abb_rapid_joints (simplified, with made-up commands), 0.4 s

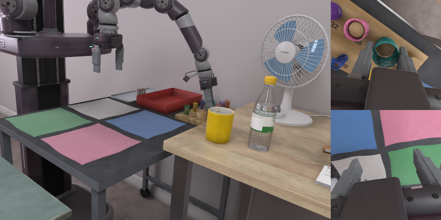R joints -31 19 22 112 0 28 31, 350 -12 245, 0 0 -100, 0 -100 0, 94. L joints 23 62 22 61 -1 19 1, 561 408 82, 25 11 -96, 41 -91 0, 44. Torso joints 821. Base. Camera 1158 -701 421, -58 76 -30, 78 62 7
T_ROB_R: MoveAbsJ [-31.3,19.0,21.6,111.8,-0.1,27.7,31.4], v10, fine, tool0;
T_ROB_R: g_MoveTo 94.0;
T_ROB_L: MoveAbsJ [23.5,61.9,22.0,61.5,-0.7,18.6,1.1], v10, fine, tool0;
T_ROB_L: g_MoveTo 44.2;
Set_torso [821.2];
Set_base [0.0,0.0,0.0];

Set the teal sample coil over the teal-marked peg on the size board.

T_ROB_L: MoveAbsJ [23.5,64.1,22.0,60.1,-0.7,17.9,1.1], v40, fine, tool0;
T_ROB_L: g_MoveTo 41.4;
Set_base [0.1,-0.1,0.0];
